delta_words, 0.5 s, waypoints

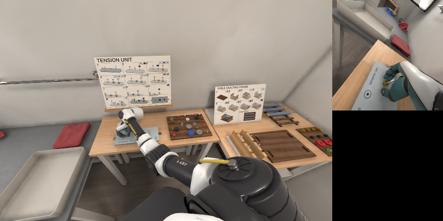R -279 656 458, 0 100 0, -100 0 -3, 24, tips 15 27 125, 24 66 125, 6 66 125, -10 41 62, -21 40 56. Base. Head -37 41. Camera 1483, 1 67 74, 100 -1 0

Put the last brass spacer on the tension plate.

R right 16 up 71 cw 14 close 1t500501500m500500500r500499503l501499503 B500500500
